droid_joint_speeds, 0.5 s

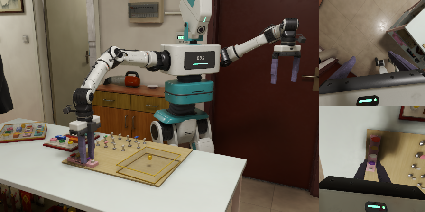R joints -66 117 10 46 144 -62 105, 389 -700 36, 0 0 -100, -57 82 0, 35. L joints 124 34 -111 75 -63 97 -143, 521 234 312, 0 0 -100, 0 -100 0, 128. Torso joints 358. Base. Camera 1497 -923 538, -87 43 -25, 44 90 0

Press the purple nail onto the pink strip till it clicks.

[0.10, 0.00, -0.04, 0.03, -0.04, -0.04, 0.02, 0.77, 0.00, 0.00, 0.00, 0.00, 0.00, 0.00, 0.00, 0.00, 0.000, 0.000, 0.000, 0.000]
